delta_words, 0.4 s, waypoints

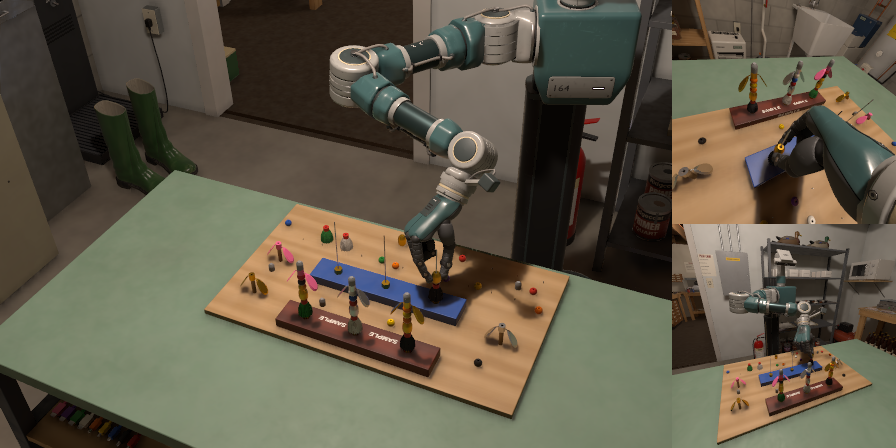R 116 958 1054, 11 93 -35, -96 0 -29, 4, tips 16 33 125, 16 59 126, 7 45 63, -10 43 56, -22 41 51. Base. Camera 1054, -4 62 78, 100 6 0

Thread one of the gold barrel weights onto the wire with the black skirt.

R down 2 open 4t501497500i501503500m500500500r500500500l500500500
